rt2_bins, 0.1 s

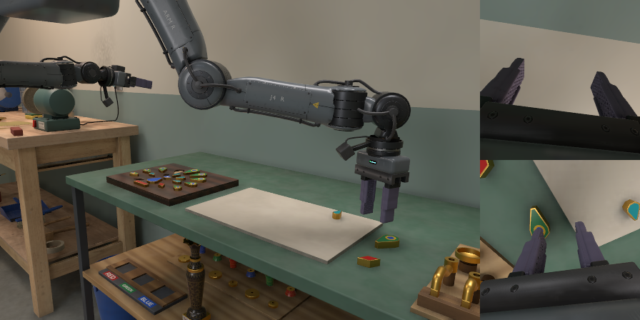R 280 -685 58, 0 1 -100, 42 91 1, 43. L 413 246 305, 98 -3 -17, 4 100 4, 94. Base. Camera -459 -899 323, 77 60 -21, 61 -79 1

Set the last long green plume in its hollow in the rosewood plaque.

0 126 120 125 128 128 127 140 128 128 128 128 128 128 0 128 128 128
